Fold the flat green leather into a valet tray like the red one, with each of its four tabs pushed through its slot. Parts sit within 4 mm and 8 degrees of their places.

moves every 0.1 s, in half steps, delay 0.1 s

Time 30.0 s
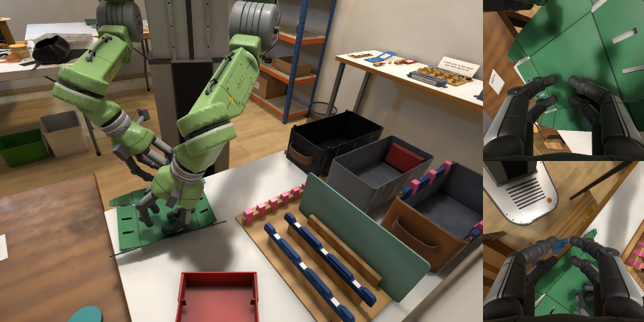C537 R457605373545588513588458479020t518482647i518518647m482518647r482482647e423533440 L464608339458591504590542491016t519514645i518482647m482482646r482516646e509527407

R499516498 Lr500506502
R500514497 Lt500511503
R501508494 Lt500511504r500506502
R503502491 Lt500511504r500506502
R506500488 Lt500512504r500507502
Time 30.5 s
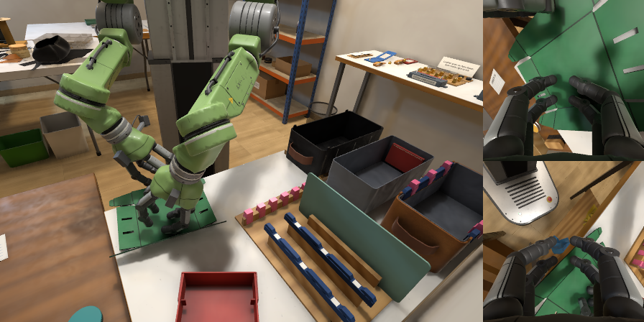C537 R457608372545588513588458479020t518482647i518518647m482518647r482482647e423534439 L464608339458591504590542491017t518516646i518482647m482482646r482517646e509526407

R505498489
R504490492r500501499 Lt500512504
R504484495 Lt500513504
R504480492r500502499 Lr500507502
R505478487r500503499
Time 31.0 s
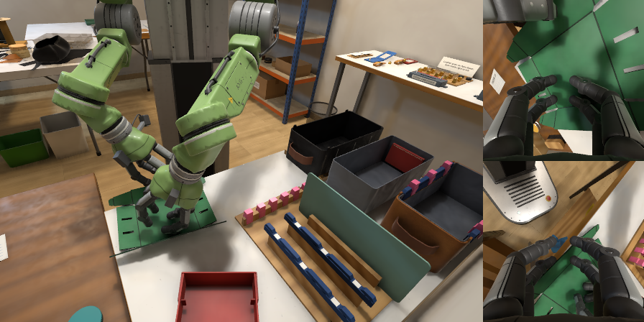C537 R458606370545588513588458478020t518482647i518518647m482518647r482480647e423534437 L463608339458591504590542491018t519516646i518482647m482482646r482518646e509526406

R508478480 L502514506t499513504
R510482476r500504499 Lt499514504
R512486475r500505499
R512488472r500506498
R512492472 Lt500514504
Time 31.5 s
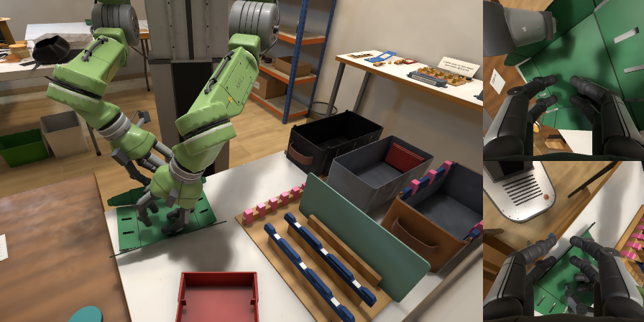C537 R460602365545588513588458478020t518482647i518518647m482518647r482480647e423534433 L463608339458591504590542491019t518517646i518482647m482482646r482518647e509526406

R512498475r500506498
R510500479
R507502485r500506498
R505504489
R503504491r500507498 Lt499514503
